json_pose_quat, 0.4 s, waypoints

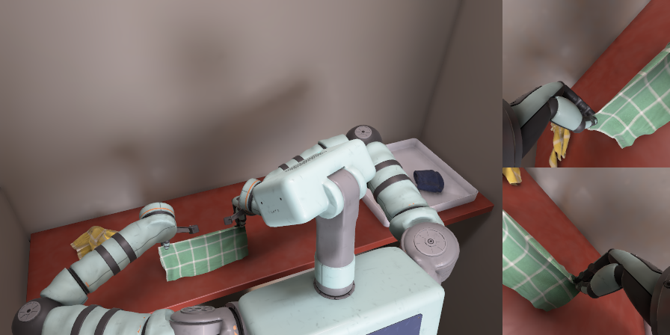R 479 28 106, 0 0 -100, 100 0 0, 0, tips 13 31 104, 20 36 104, 6 38 105. L 481 238 106, -1 0 -100, -100 0 1, 0, tips 11 -29 104, 15 -39 104, 5 -39 104. Base. Camera -274 274 947, 73 -27 -63, -35 -94 -1
{"right": {"position": [0.479, 0.028, 0.106], "rotation": [0.001, -0.708, -0.707, 0.002], "gripper": 0.000, "thumb": [0.013, 0.031, 0.104], "index": [0.020, 0.036, 0.104], "middle": [0.006, 0.038, 0.105]}, "left": {"position": [0.481, 0.238, 0.106], "rotation": [0.003, 0.707, -0.707, -0.001], "gripper": 0.000, "thumb": [0.011, -0.029, 0.104], "index": [0.015, -0.039, 0.104], "middle": [0.005, -0.039, 0.104]}, "base": [0.000, 0.000, 0.000]}

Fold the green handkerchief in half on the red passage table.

{"right": {"position": [0.533, 0.029, 0.067], "rotation": [0.001, -0.707, -0.707, 0.000], "thumb": [0.014, 0.047, 0.098], "index": [0.016, 0.029, 0.100], "middle": [0.004, 0.033, 0.102]}, "left": {"position": [0.535, 0.238, 0.068], "rotation": [0.000, 0.707, -0.707, 0.001], "thumb": [0.014, -0.045, 0.098], "index": [0.016, -0.030, 0.100], "middle": [0.004, -0.036, 0.103]}}
